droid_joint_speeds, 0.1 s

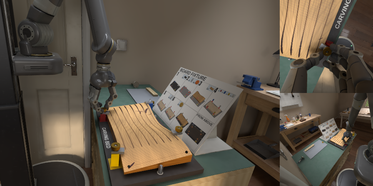R joints 36 26 -15 134 12 25 101, 303 -286 83, 0 0 -100, -99 -12 0, 22, tips 0 -20 175, 30 19 177, 0 25 178, -30 -1 172. Torso joints 855. Base. Camera 71 -995 407, 49 81 -32, 87 -49 9

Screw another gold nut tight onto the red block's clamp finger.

[0.00, 0.00, 0.00, 0.00, 0.00, 0.00, 0.00, 0.75, 0.000, -0.028, 0.003, 0.000, 0.021, -0.001, 0.000, 0.000, 0.000, 0.000, 0.058, 0.008, 0.000, 0.000, 0.000, 0.00]
